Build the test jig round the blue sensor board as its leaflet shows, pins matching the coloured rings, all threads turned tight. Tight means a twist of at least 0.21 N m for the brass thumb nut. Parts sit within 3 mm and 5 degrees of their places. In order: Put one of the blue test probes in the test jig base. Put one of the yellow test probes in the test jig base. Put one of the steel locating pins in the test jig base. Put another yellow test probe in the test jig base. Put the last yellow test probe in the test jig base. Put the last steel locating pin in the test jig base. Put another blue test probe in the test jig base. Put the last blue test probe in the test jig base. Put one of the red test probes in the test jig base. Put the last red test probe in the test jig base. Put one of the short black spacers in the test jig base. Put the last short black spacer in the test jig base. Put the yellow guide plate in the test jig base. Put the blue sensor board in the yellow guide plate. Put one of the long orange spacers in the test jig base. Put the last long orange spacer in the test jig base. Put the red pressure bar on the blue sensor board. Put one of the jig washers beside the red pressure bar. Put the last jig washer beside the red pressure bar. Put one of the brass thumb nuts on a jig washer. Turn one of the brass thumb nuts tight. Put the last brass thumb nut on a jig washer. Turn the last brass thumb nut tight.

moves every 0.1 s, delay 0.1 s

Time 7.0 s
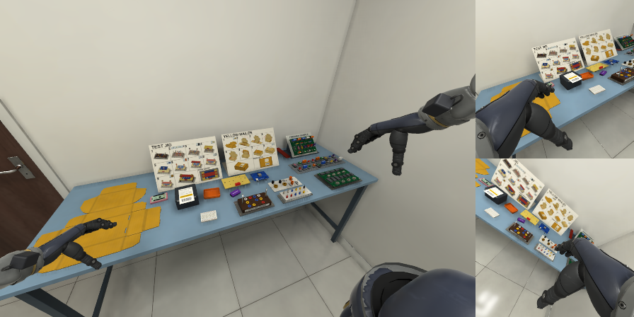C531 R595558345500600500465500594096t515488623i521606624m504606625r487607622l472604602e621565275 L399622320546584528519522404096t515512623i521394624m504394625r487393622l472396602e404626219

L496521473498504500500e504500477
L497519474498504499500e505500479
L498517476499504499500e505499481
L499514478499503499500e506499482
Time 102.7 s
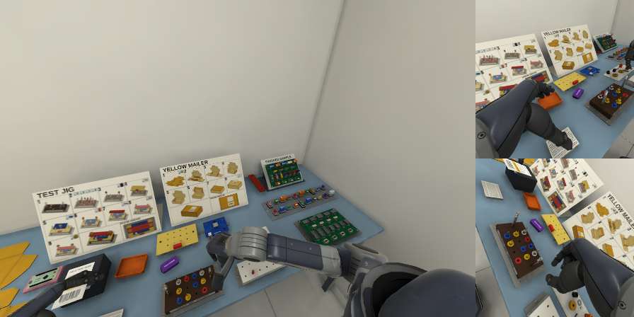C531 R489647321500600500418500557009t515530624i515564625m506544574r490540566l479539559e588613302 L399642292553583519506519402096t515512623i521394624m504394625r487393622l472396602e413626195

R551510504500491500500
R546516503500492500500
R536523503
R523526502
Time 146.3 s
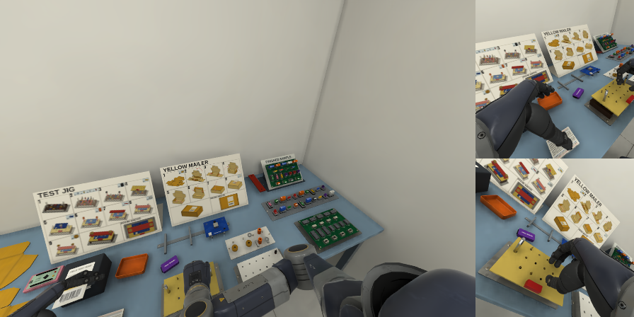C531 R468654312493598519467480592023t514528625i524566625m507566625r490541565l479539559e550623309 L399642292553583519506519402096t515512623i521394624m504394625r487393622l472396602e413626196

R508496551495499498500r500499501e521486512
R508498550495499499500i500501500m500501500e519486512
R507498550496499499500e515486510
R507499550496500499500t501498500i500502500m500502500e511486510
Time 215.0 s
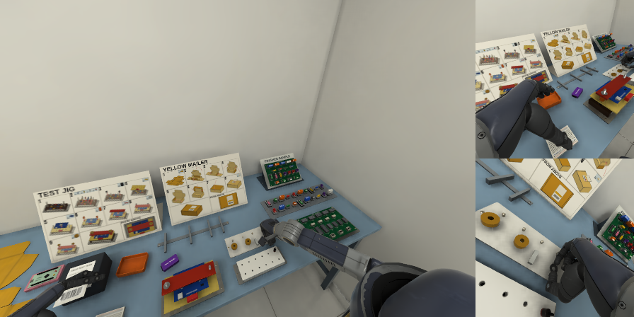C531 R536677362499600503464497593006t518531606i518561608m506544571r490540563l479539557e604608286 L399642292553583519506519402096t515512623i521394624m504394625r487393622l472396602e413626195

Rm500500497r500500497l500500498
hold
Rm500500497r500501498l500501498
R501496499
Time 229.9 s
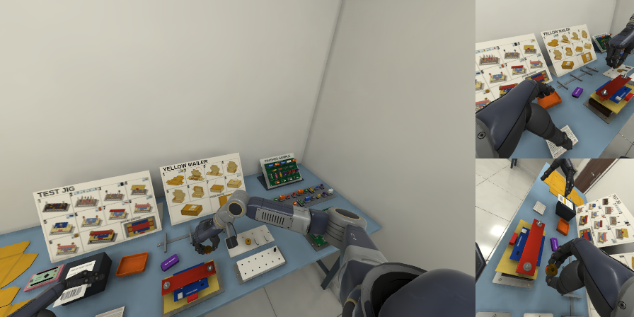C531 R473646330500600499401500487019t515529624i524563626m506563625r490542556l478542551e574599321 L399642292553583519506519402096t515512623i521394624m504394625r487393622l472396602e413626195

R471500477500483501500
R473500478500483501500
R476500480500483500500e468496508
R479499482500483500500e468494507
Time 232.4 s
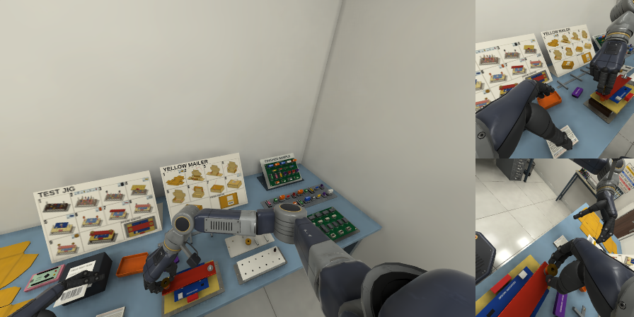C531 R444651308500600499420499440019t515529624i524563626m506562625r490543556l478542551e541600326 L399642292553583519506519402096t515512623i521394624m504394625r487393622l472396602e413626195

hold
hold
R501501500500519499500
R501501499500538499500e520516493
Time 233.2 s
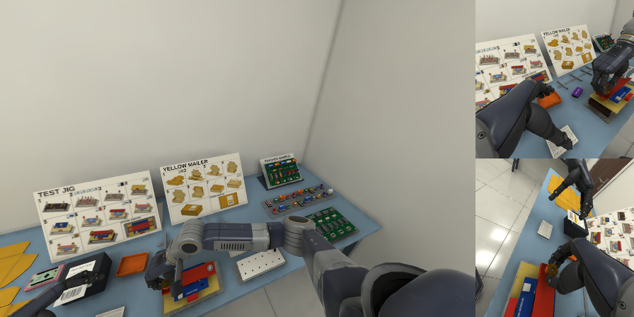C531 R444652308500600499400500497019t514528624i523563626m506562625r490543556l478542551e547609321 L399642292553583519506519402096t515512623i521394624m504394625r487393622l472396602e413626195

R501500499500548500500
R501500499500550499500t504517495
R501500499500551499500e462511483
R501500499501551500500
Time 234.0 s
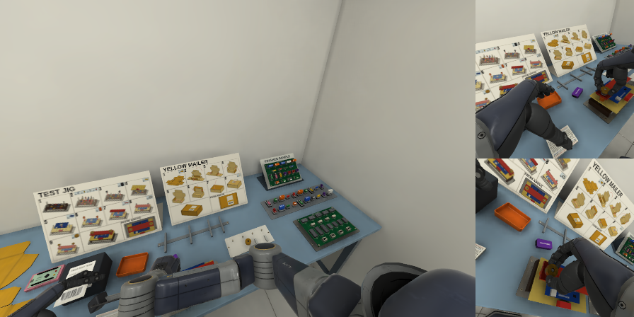C531 R444653308499600498490501599019t514528624i523562626m506562625r490543556l478542551e520619306 L399642292553583519506519402096t515512623i521394624m504394625r487393622l472396602e413626195

hold
hold
Rt504514497i499493498m500495498
R501500499500496499500t501505499i500497499m500498499
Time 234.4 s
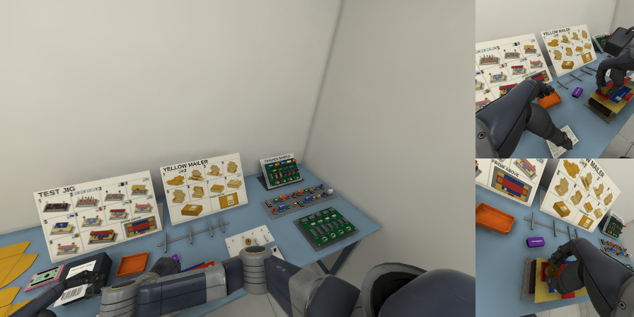C531 R445653308499600500508500600019t514528624i523562626m506562625r490543556l478542551e516617304 L399642292553583519506519402096t515512623i521394624m504394625r487393622l472396602e413626195

R500500499500477499500t500499500i500501500m500501500
R500500499500457500500t499498500i500502500m500502500e536503518
R501500499500448501500t500497500i500503500m500503500
R502500499500446500500t500496500i500504500m500504500e548498519
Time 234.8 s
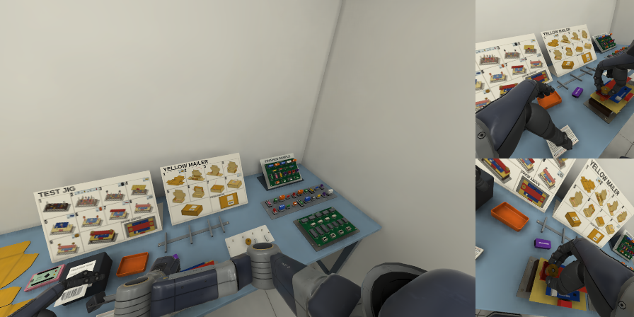C531 R445653308501600500474501597023t514526624i524564626m506564625r490543556l478542551e524618308 L399642292553583519506519402096t515512623i521394624m504394625r487393622l472396602e414626195

R502499499500446500500t501496500i500506500m500506500r500498503l501498502
R501499499500447500500t501499500i500504500r500498506l501498505e538485520
R501499499500449501500m500502500r500499504l500499504
R502499500499452500500r500500503l500499503
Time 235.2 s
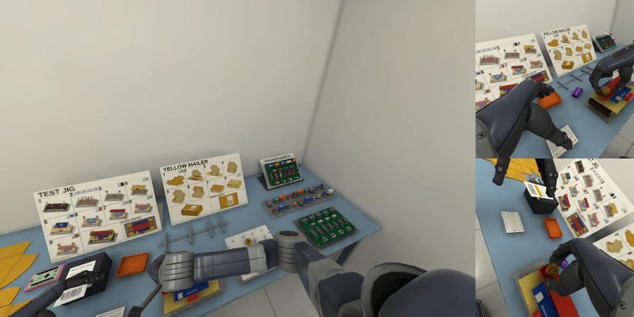C531 R444653308501600500412501547032t514522624i524570626m506570625r490541559l479540553e542615316 L399642292553583519506519402096t515512623i521394624m504394625r487393622l472396602e413626195

R502499501499455500500r500500502l500500502
R501499502499456500500
R501499501500457500500r500500502l501500502
R500499500500456501500r500500502
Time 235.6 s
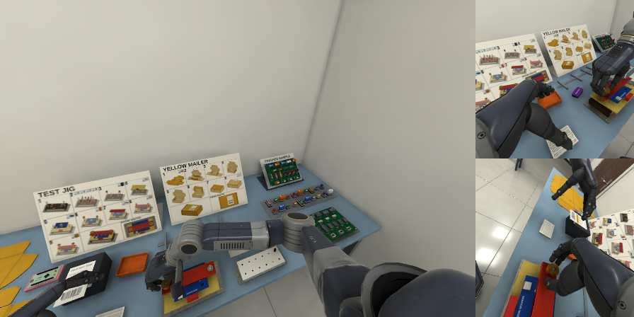C531 R445653308502600500402502478032t515523624i524570626m506570625r490541562l478539557e546605324 L399642292553583519506519402096t515512623i521394624m504394625r487393622l472396602e413626195

R500499499499455501500r500500502l500500502
R500498499499452500500r500500502l500500502
R501499499500448500500e452481498
R501499499500446501500r500499501
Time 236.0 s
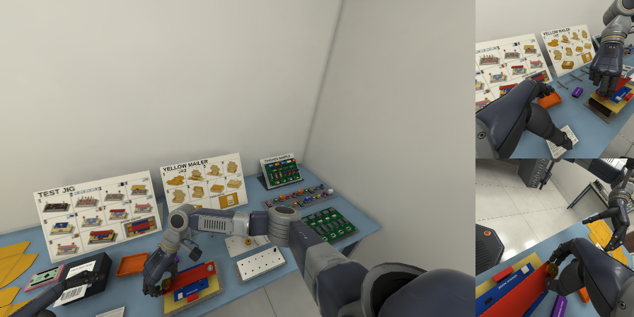C531 R445653308501600500439501421032t515523624i524570626m506570625r490541565l478539559e533601325 L399642292553583519506519402096t515512623i521394624m504394625r487393622l472396602e413626195

R501499499500446501500
R501499499500446500500
R502499499500447500500e444477473
R502499500501464500500
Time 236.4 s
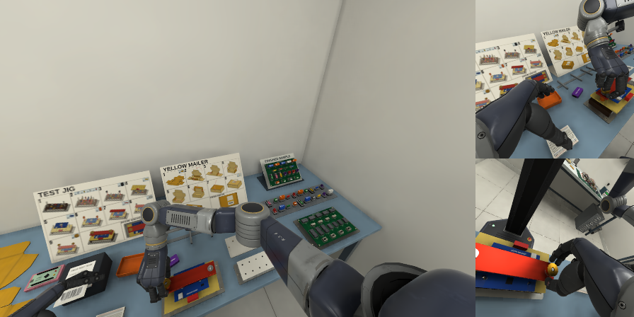C531 R445653308500600500517500401032t515523624i524570626m506570625r490540566l479539560e510592318 L399642292553583519506519402096t515512623i521394624m504394625r487393622l472396602e414626195

R502499501501486500500
hold
Rt500503500i500496500m500497500
Rt500505500i500494500m500495500
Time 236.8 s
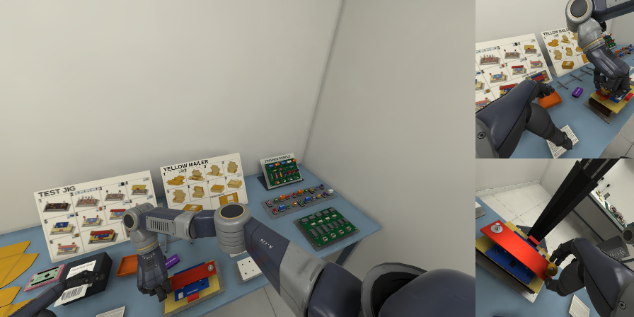C531 R445652308500600500547500412032t515523624i524570626m506570625r490540566l479539560e501588314 L399642292553583519506519402096t515512623i521394624m504394625r487393622l472396602e414626195

Rt500505500i500494500m500495500
Rt500505500i500494500m500495500
Rt500504500i500499500m500499500
R501500499t501504499i499497499m500498499
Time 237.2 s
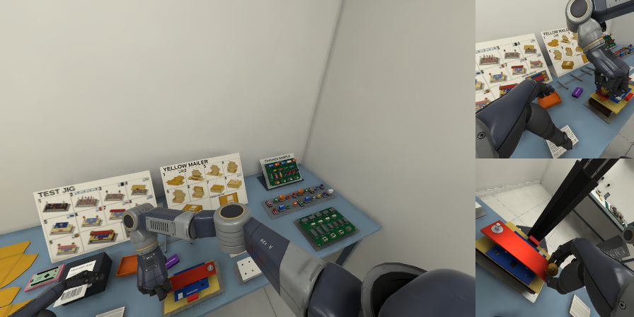C531 R445653308500600500547500412022t515528625i524565626m506566626r490540566l479539560e501588314 L399642292553583519506519402096t515512623i521394624m504394625r487393622l472396602e414626195

Rt501510497i499494498m500495498r500501498l500500498
Rt501515495i499491497m500492497r500500497l501500497
R501499499500502500500r500500497
R501500499500519500500t501515496i498491498m500492497r500500497l501501497
R502500499500540500500r500500497
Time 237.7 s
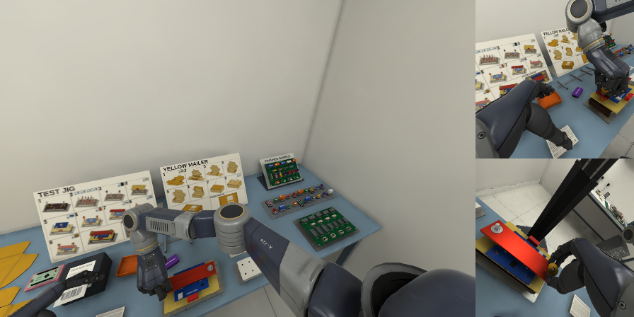C531 R445653308500600500546500411019t515529624i524563625m507565625r490540563l479539557e501588313 L399642292553583519506519402096t515512623i521394624m504394625r487393622l472396602e414626195

R502499500500551501500m499492497r500500497l500500498e553519526
R501500500500554501500r500500497l500500498
R501500500500554500500e556520513
R501500500500554500500i499491497r500501497l500501498
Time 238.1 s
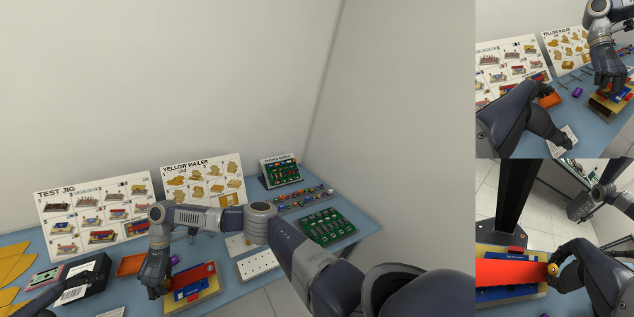C531 R445653308500600501478501402019t515529624i524563626m506564625r490540560l479540554e521596323 L399642292553583519506519402096t515512623i521394624m504394625r487393622l472396602e413626195

R501500500500552501500e547514504
R501500500500549500500
R501500499500547500500r500501499l500501498e528521490
R501500499500546500500e519534479
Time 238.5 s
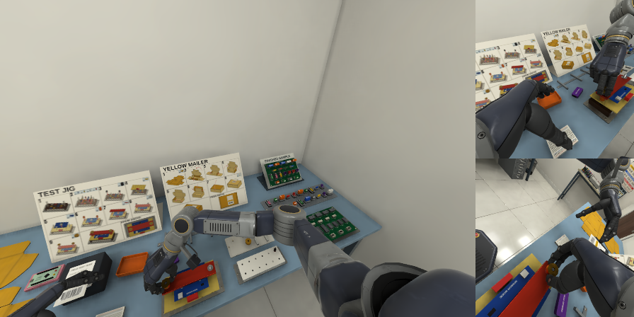C531 R445653308501600501416501446019t514529624i524563626m506564625r490541557l478541552e542601326 L399642292553583519506519402096t515512623i521394624m504394625r487393622l472396602e413626195

R501499500500546500500
R501499500500546500500t503516495r499501499
R501499500501547500500
R501499500501550500500
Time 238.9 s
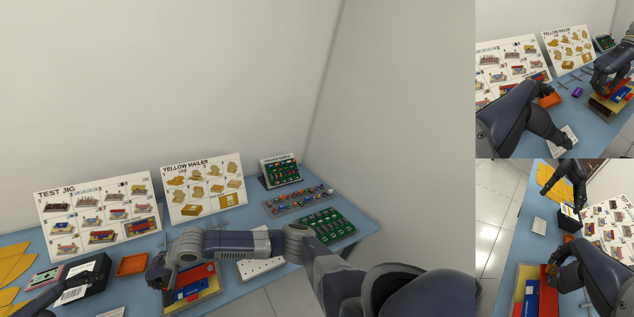C531 R445653308501600499401501513019t514529624i524562625m506564625r490542556l478542551e547614317 L399642292553583519506519402096t515512623i521394624m504394625r487393622l472396602e413626195

R501499500500553500500
R501499500500554500500e459509483
R501499500501555499500
R501499500501555499500
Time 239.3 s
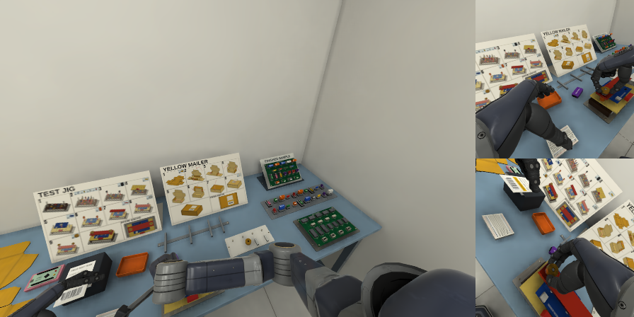C531 R444653308500600499439501579019t514529624i524562625m506564625r490542556l478542551e535621309 L399642292553583519506519402096t515512623i521394624m504394625r487393622l472396602e413626195

R501499500501553499500e452492483
R501499499501536499500
R502499499500514499500
Rt505516495r500501500
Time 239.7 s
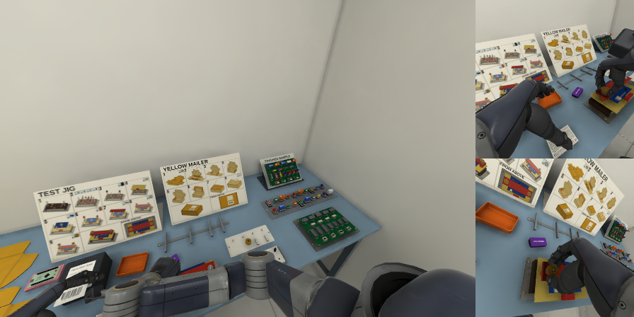C531 R445653308500600500506500600019t513529624i524562625m506564625r490542556l478542551e517620302 L399642292553583519506519402096t515512623i521394624m504394625r487393622l472396602e414626195

R502499499500500500500t504512497i498494498m500494498
Rt503511497m500495498
R501499499t502510498i499495499m500496499
Rt501504499i500497499m500498499
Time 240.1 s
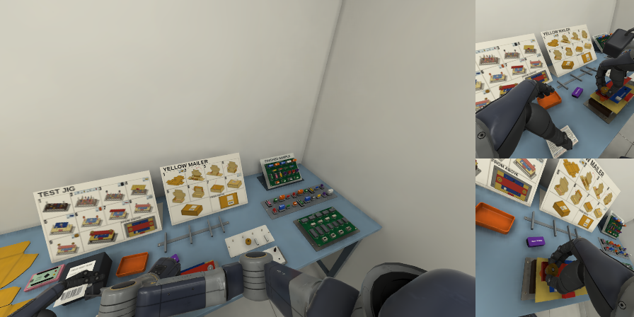C531 R445653308500600500508500600020t515529624i524563626m506564625r490543556l478542551e516620301 L399642292553583519506519402096t515512623i521394624m504394625r487393622l472396602e413626195

R501499500501499500500t500499500i501500500m500500499
R501499500501482500500t500498500i500501500m500502500
R501500500500460500500t500497500i500503500m500503500
R502500500500449500500t500497500i500504500m500504500e545504519
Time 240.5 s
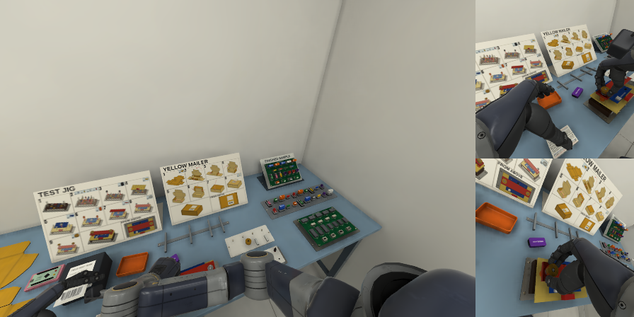C531 R445653308500600500497500600023t515527624i525564626m506565625r490543556l478542551e519620303 L399642292553583519506519402096t515512623i521394624m504394625r487393622l472396602e414626195

R502499499500446500500t499496500i500506500m500504500r500498503l500499503
R502499499500445500500r500499503e545495517
R501500499500446500500t500499500i499503500r500498506l501498506
R501500499500448501500r500500504l501499503
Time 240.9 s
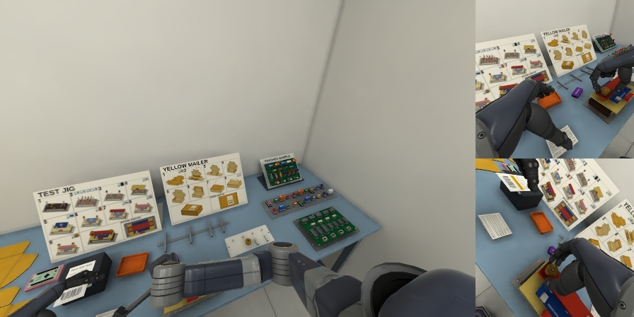C531 R444653308501600500426500567032t515523624i524570626m506570625r490542558l478541553e538621310 L399642292553583519506519402096t515512623i521394624m504394625r487393622l472396602e413626195

R501500499499451500500r500500502e520478522
R502499500499453500500r500500502l500500502
R501499501499454500500
R501499501499455501500r500500502
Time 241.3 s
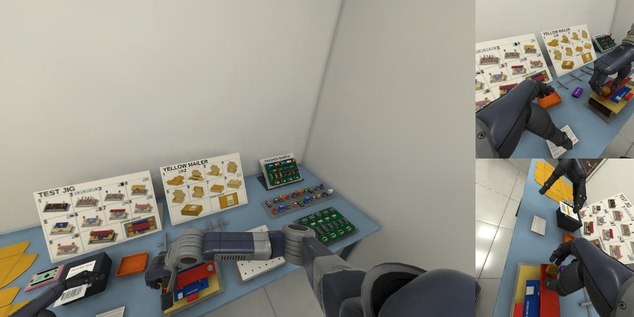C531 R445653308501600501400501498032t515523624i524571626m506570625r490541562l478540556e547612319 L399642292553583519506519402096t515512623i521394624m504394625r487393622l472396602e413626195

R500499500499455501500r500500502l501500502
R500499500500453501500
R501499499500450500500
R501499499500448500500r500499501
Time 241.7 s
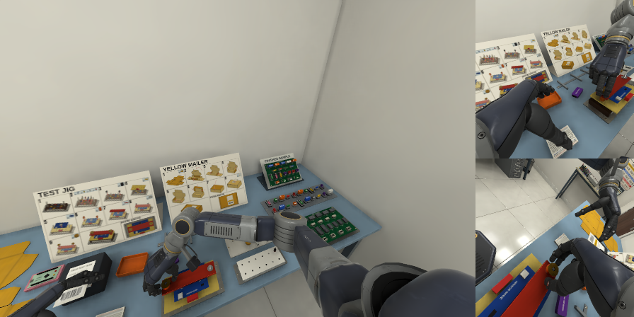C531 R445653308500600501425501434032t515523624i523571626m506570625r490541565l479539559e538605323 L399642292553583519506519402096t515512623i521394624m504394625r487393622l472396602e413626195

R500498499499446501500e445475495
R501499499499446500500
R501499500500446500500
R501499499501447500500
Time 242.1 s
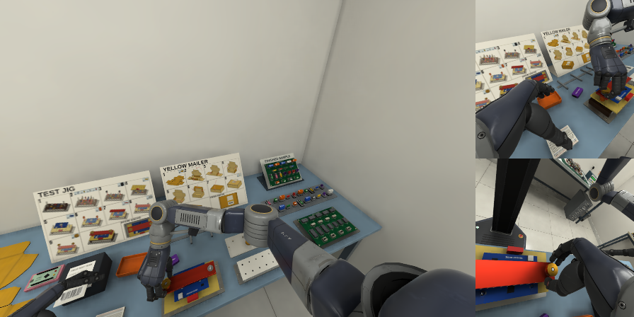C531 R445653308500600499496499400032t515523624i523571626m506570625r490540566l479539559e516595320 L399642292553583519506519402096t515512623i521394624m504394625r487393622l472396602e414626195

R502499499501465500500
R503500500500487500500
hold
R502500501501500500500t500503500i500496500m500498500
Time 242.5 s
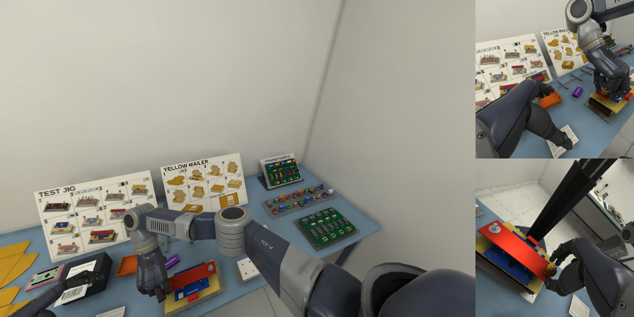C531 R445653308500600499547499412032t515523624i523571626m506570625r490540566l479539559e501589313 L399642292553583519506519402096t515512623i521394624m504394625r487393622l472396602e414626196

Rt500505500i500494500m500495500
Rt500505500i500494500
Rt500505500i500494500m500495500
Rt500504500i500499500m500495500
